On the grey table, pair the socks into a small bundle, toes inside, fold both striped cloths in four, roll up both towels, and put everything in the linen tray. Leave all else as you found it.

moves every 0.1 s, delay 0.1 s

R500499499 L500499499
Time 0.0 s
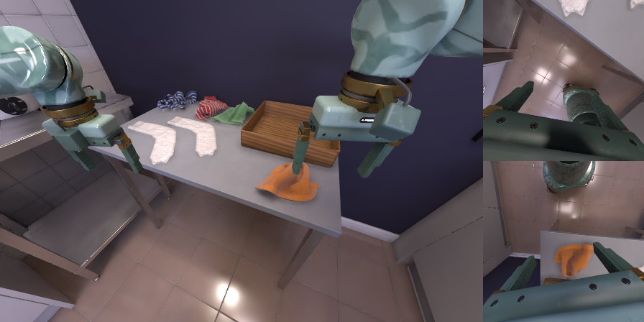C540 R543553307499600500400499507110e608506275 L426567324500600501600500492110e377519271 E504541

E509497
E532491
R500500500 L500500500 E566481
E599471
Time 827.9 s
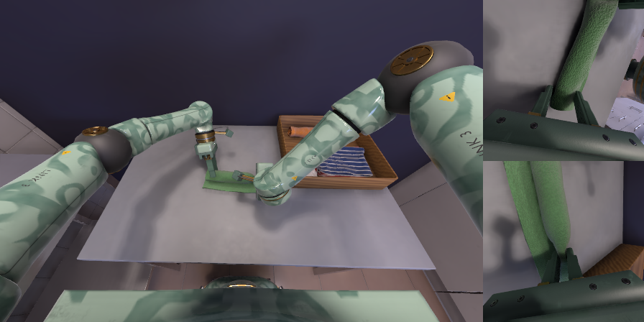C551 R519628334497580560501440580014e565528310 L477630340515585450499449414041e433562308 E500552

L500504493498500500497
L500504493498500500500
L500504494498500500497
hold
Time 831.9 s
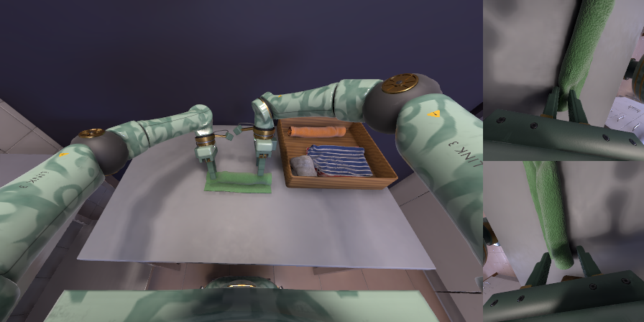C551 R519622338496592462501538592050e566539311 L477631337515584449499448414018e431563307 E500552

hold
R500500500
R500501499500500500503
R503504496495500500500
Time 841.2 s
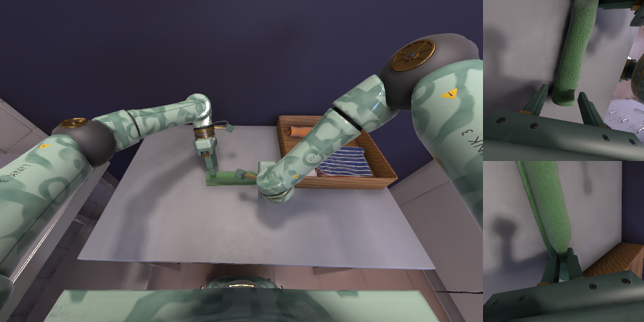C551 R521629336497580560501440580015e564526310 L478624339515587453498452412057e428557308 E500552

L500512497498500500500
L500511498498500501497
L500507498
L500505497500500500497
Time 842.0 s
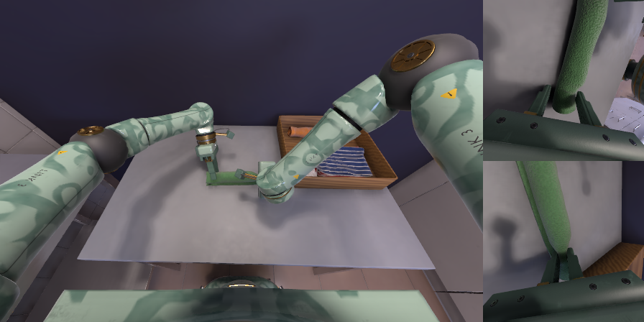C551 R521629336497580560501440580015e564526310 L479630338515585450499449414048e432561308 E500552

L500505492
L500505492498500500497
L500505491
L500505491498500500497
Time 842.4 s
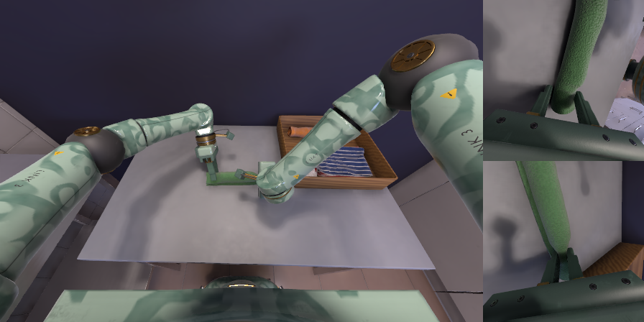C551 R521629336497580560501440580015e564526310 L478630337515585450499450413043e430561308 E500552

hold
L500505493498500500497
hold
L500505494498500500497
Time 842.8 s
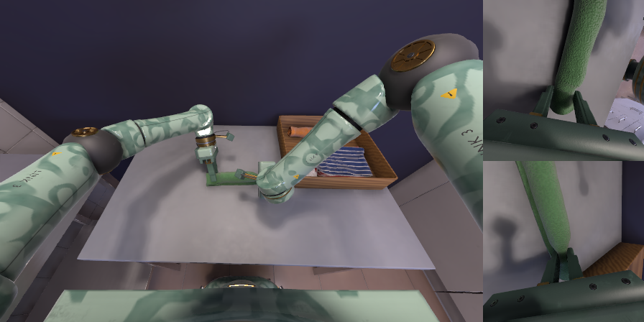C551 R521629336497580560501440580015e564526310 L478630336515585450499450413038e429562307 E500552

hold
L500504495498500500497
hold
L500503496499500500497
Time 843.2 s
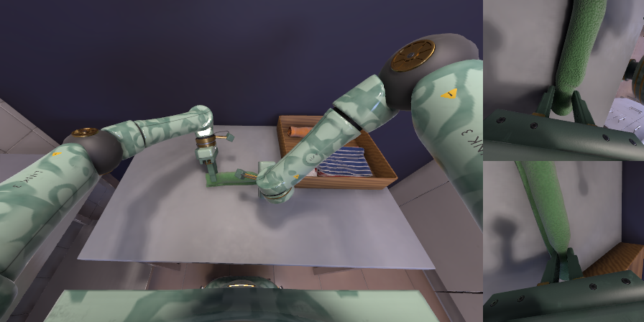C551 R521629336497580560501440580015e564526310 L478631335515585450499449414033e429562307 E500552

hold
L500503497499500500497
hold
L500502498499500500497
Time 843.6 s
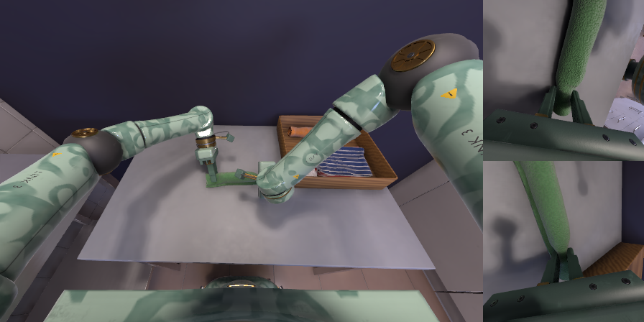C551 R521629336497580560501440580015e564526310 L478631335515585450499449414028e429562307 E500552

hold
L500502499500500500497
hold
L499501499500500500497
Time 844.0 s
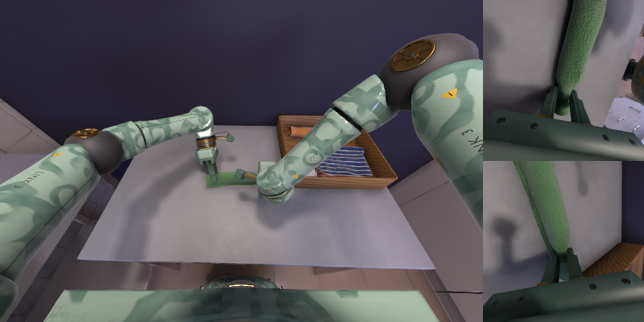C551 R521629336497580560501440580015e564526310 L479631335515585449499449414024e429562307 E500552

hold
L499501499500500500497
hold
hold
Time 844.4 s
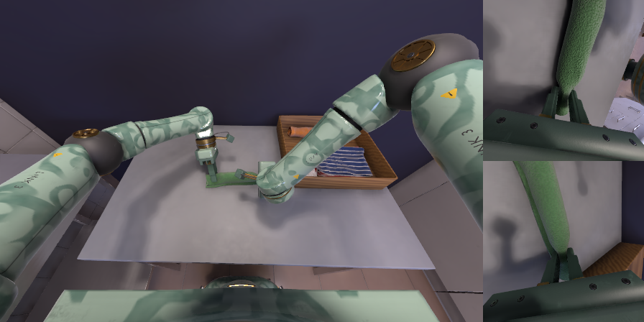C551 R521629336497580560501440580015e564526310 L479631334515585449499448414021e429562307 E500552

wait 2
R500500499499500500500
R500501498497500500517
R500501497496500500500
R500499497495500500520e509500500
R500493498490500500500e517497498
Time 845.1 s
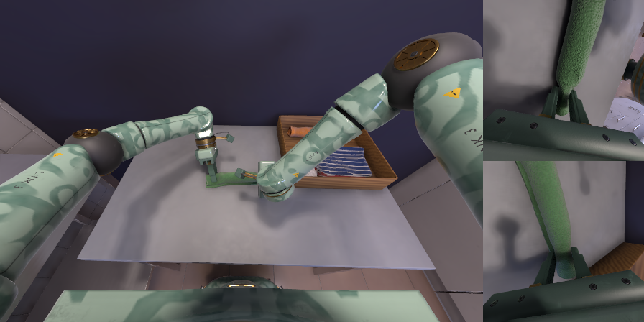C551 R521629335497582557501443582032e565526310 L479631334515585449499448414021e429562307 E500552

R500488498484500500505e524493497
R499484499482500500500e524491496 Le501498502
R499485499481500500503e522495496
R499489501481500500500e520503497
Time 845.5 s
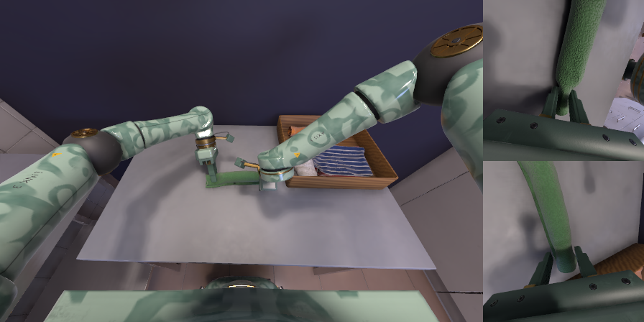C551 R521624334498592540501460592042e574523309 L478631334515584449499448414021e428562307 E500552

R500496501480500501500e513513500
R501499503480500500500e506512501
R501499505481500500505
R501499506481500500500
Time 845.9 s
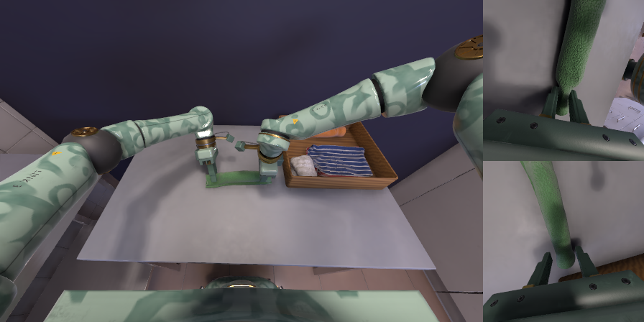C551 R521622335497599513502487599045e579526308 L478631334515585449499448414021e428561307 E500552

R502499506480500500500
R502499507480500500500
R501499507481499500504
R501500506481499500500
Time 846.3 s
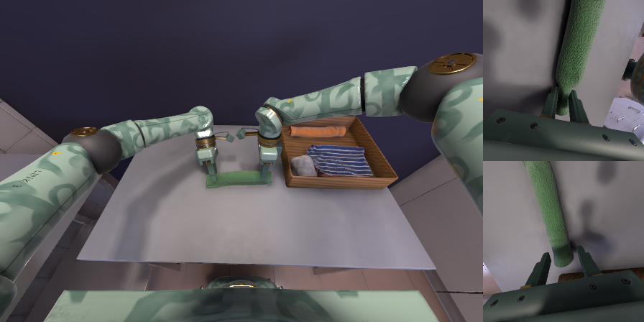C551 R522621338497599484502516599050e576532310 L478631334515585449499448414021e429561307 E500552

R501500505482500500500
R500500503489500501500
hold
hold
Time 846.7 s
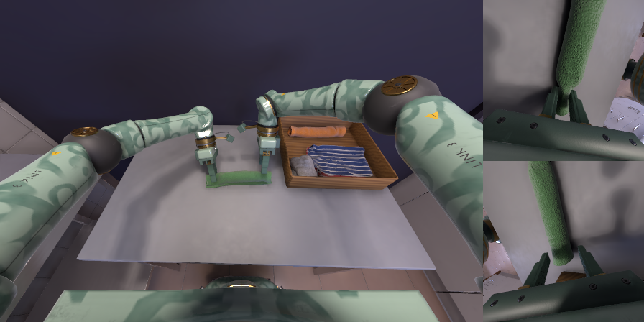C551 R522621340496592461501539592054e567540311 L479631334515584449499448414021e429561307 E500552

hold
R501505499495500499503
R501510497489500499500
R499514496491500500500
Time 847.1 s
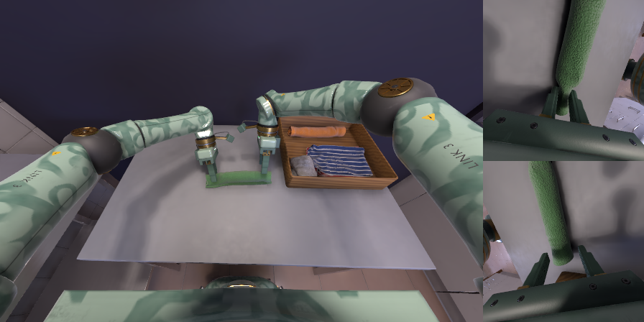C551 R522622340496591458501542591057e565541311 L478631334515585449499448414021e429562307 E500552

R499514497495500500500
R500512498498500500500
R500510499498500500497
R500508498
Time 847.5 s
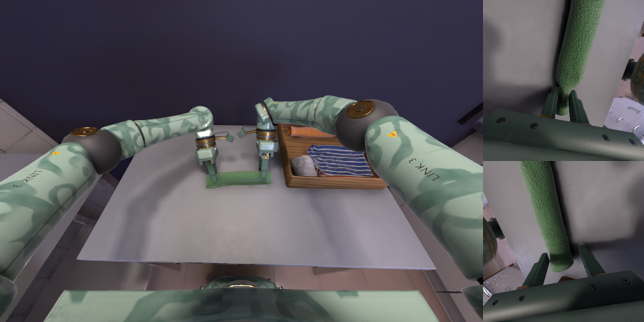C551 R522628339496586449501551586057e558549310 L478631334515584449499448414021e429561307 E500552

R500505497500500500497
R500503496
R500503496500500500497
R500504494
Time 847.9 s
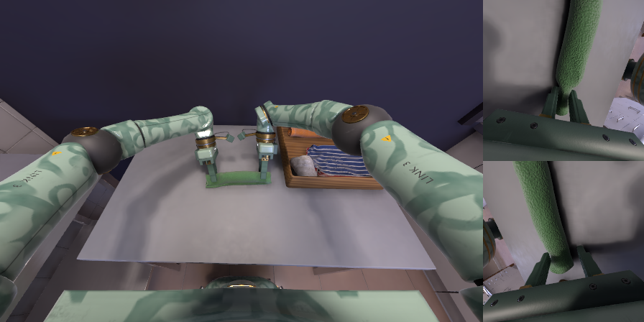C551 R522630338496586449501551586052e558551310 L479631334515584449499448414021e429562307 E500552

R500504494499500500497
R500505492499500500500
R500504493499500500497
R500505492
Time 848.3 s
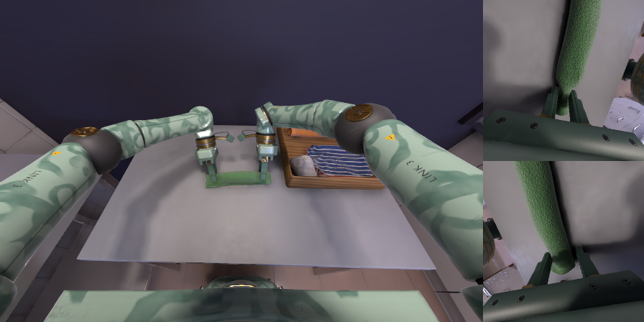C551 R522630337496586450501550586046e559550310 L479631334515584449499448414021e429562307 E500552

R500504493499500500497
hold
R500504494498500500497
R500504494
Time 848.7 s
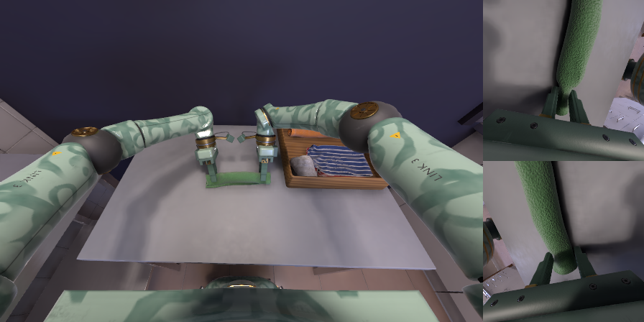C551 R522631336496587450501550587040e561550310 L479631334515584449499448414021e429562307 E500552

R500504495498500500497
hold
R500503497499500500497
hold
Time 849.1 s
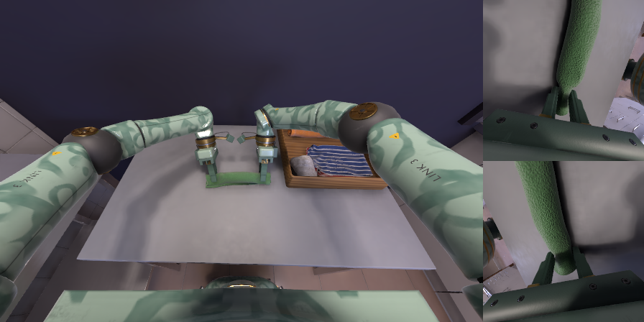C551 R522631335496586449501551586035e560550310 L479631334515584449499448414021e429562307 E500552

R500503498499500500497
hold
R500502498500500501497
hold
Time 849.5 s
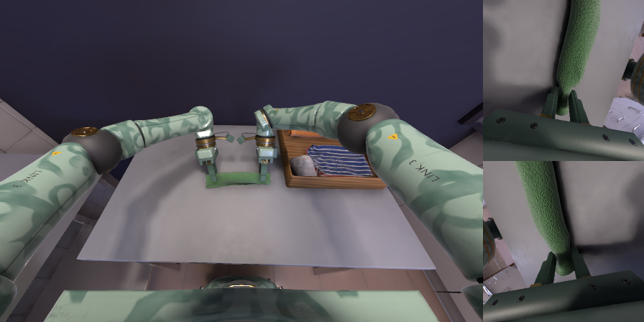C551 R522631335496586449501552586029e560550310 L479631334515585449499448414021e429562308 E500552

R500501498500500500497
hold
R500501500500500500497
hold
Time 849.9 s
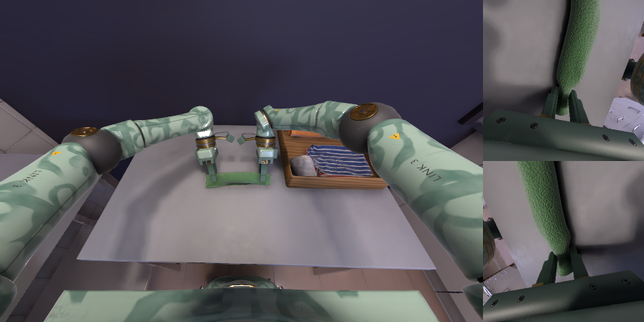C551 R522631334496586449501551586025e561550310 L479631334515584449499448414021e429561307 E500552

R501501500500500500497
hold
hold
hold
R501499499504500500500 L499499501504500501500
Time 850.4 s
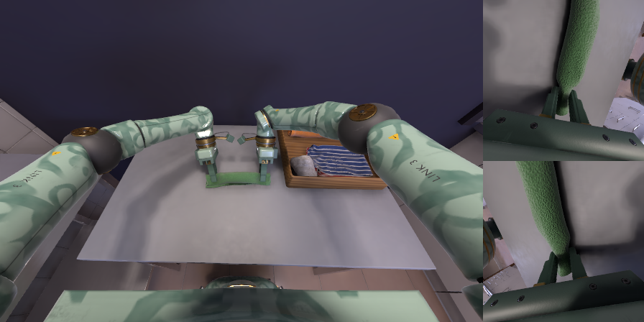C551 R522631335496586448501552586022e561550310 L479631334515584449499448414021e429562307 E500552

R501495499508500500500 L499496502508500501500
R501491501512500500500 L500492503512500500500
R500488504515500500497 L500488505515500500497
R500485507516500500500 L500484507516500499500
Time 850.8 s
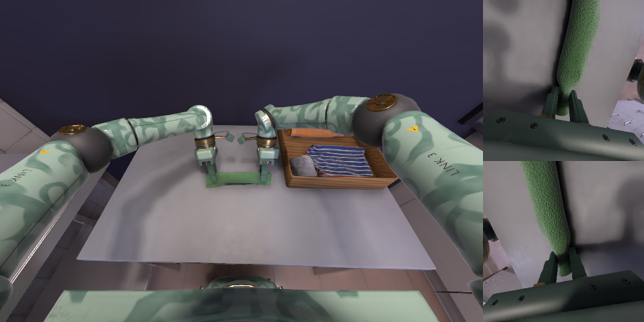C551 R522630335496590457501543590022e567545311 L478629335515589457499457410021e423559307 E500552

R500482508515500500497 L501481507516500499497
R500478509515501500500 L501478509515500500500
R501475509514500500500 L501476510514500500500
R502471510514500500500 L502472511514500500500
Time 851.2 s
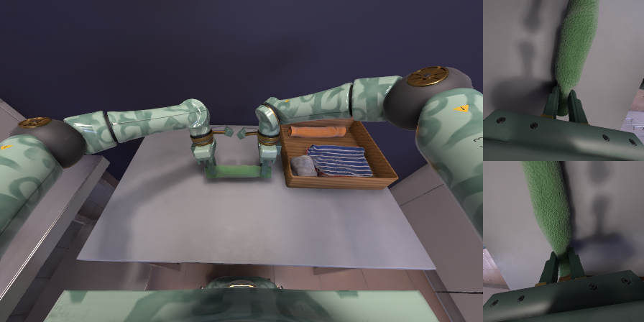C551 R522622338496598479501521598019e574534310 L479622338515597479499479402018e415554306 E500552

R502469512514500500500 L502469512514500500500
R503468513514500500500 L503468513514500500500
R504469515514500500500 L504469515514500500500
R505470518513500500500 L506470518513500500500
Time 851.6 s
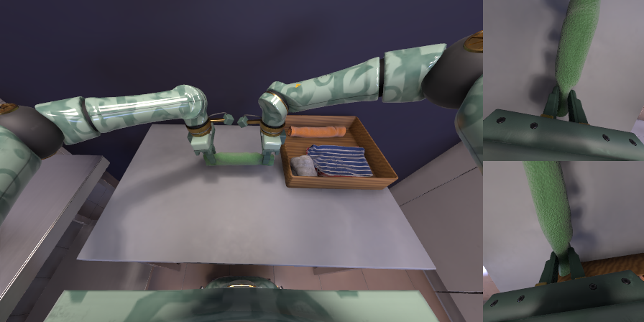C551 R523610343497600499501501600019e580523308 L479609343516599499499499400018e410546305 E500552

R507471521511500500500 L507470521511500500500
R509472524510500500500 L509471524510500500500
R511473526510500500500 L511472526510500500500
R511475525511500500500 L510476524511500500500
